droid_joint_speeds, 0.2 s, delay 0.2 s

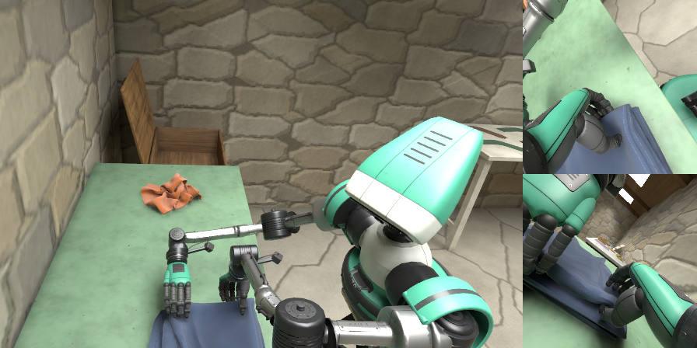R joints 49 35 -34 62 117 -84 -89, 536 -154 856, -2 56 -83, -2 83 56, 38, tips 15 22 123, 21 76 125, 4 76 125, -13 76 122, -28 78 110. L joints 98 -2 -104 86 91 -60 3, 374 -160 855, -3 36 -93, -9 93 36, 45, tips 15 -17 124, 21 -77 125, 4 -76 125, -13 -75 122, -28 -78 109. Torso joints 240. Base. Camera 569 657 1750, -22 -85 -47, -98 19 11

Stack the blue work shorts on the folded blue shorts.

[0.01, -0.01, 0.00, 0.01, 0.00, 0.00, 0.02, 0.45, -0.002, -0.008, -0.002, 0.000, 0.000, 0.000, 0.000, 0.000, 0.000, 0.000, 0.000, 0.000, 0.000, 0.000, 0.000, -0.03, 0.02, 0.04, 0.02, -0.04, -0.04, 0.00, 0.57, 0.000, 0.000, 0.000, 0.000, 0.000, 0.000, -0.001, 0.008, -0.001, 0.000, 0.000, 0.000, 0.000, 0.000, 0.000, -0.001, 0.000, 0.000, 0.00]
